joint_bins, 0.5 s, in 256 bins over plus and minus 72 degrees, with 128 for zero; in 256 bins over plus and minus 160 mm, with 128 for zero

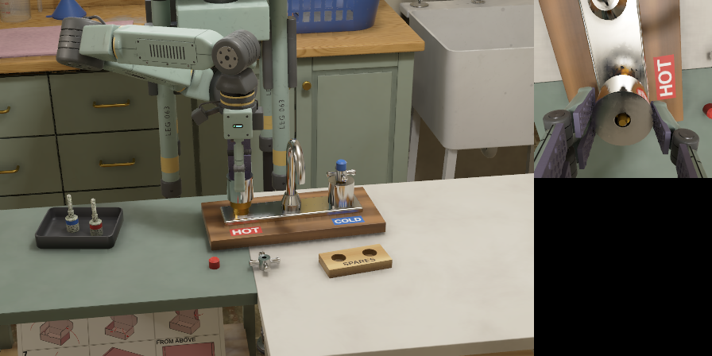R joints 69 113 -70 122 -60 93 154, 588 -5 116, 0 0 -100, 100 -10 0, 49. Torso joints 596. Camera 2087 -123 838, -89 10 -44, 12 99 -2

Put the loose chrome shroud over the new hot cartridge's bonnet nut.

127 124 126 131 123 128 130 87 128
